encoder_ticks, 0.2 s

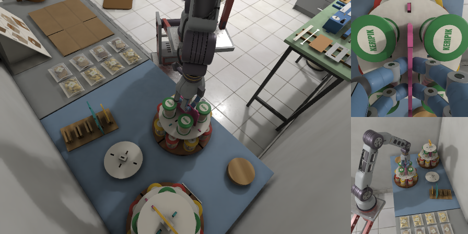R joints 17 23 108 1 49 -138, 777 -149 983, 0 1 -100, -50 87 1, 0, tips 19 -6 146, 18 8 146, -18 7 146, -18 -7 146. Torso joints 399. Base. Camera 1131 -293 1543, -47 14 -87, 18 98 7
2244,2314,3274,2058,2609,481,0,19,-6,146,18,8,146,-18,7,146,-18,-7,146,399,0,0,2048

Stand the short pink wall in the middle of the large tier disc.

2243,2314,3274,2058,2610,482,1,19,-8,146,18,10,146,-18,9,146,-18,-8,146,399,0,0,2048
